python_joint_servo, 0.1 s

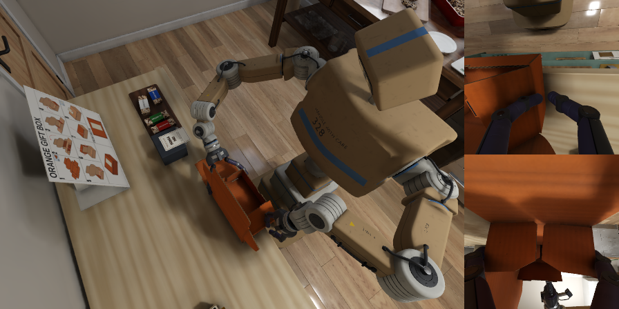R joints 69 38 -74 79 -52 29 -50, 443 -99 905, -2 84 -53, -100 -3 0, 126, tips 0 -86 138, 0 80 142. L joints 104 24 -97 107 -73 1 84, 413 127 940, 18 -18 -97, 1 98 -18, 7, tips 0 18 146, 0 -6 142. Torso joints 479. Base. Camera 649 171 1781, -28 -38 -88, -86 51 6
right.servo_j([1.196, 0.667, -1.296, 1.380, -0.916, 0.505, -0.872])
right.gripper.move(0.126)
right.move_thumb(0.000, -0.086, 0.138)
right.move_index(0.000, 0.080, 0.142)
left.servo_j([1.811, 0.421, -1.689, 1.862, -1.281, 0.016, 1.468])
left.gripper.move(0.007)
left.move_thumb(0.000, 0.018, 0.146)
left.move_index(0.000, -0.006, 0.142)
torso.move(0.479)
base.move(0.000, 0.000, 0.000)

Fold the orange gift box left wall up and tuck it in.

right.servo_j([1.194, 0.655, -1.294, 1.386, -0.912, 0.496, -0.862])
right.move_thumb(0.000, -0.074, 0.144)
right.move_index(0.000, 0.065, 0.148)
left.servo_j([1.849, 0.291, -1.802, 1.796, -1.262, 0.029, 1.530])
left.gripper.move(0.061)
left.move_index(0.000, -0.059, 0.149)
torso.move(0.477)
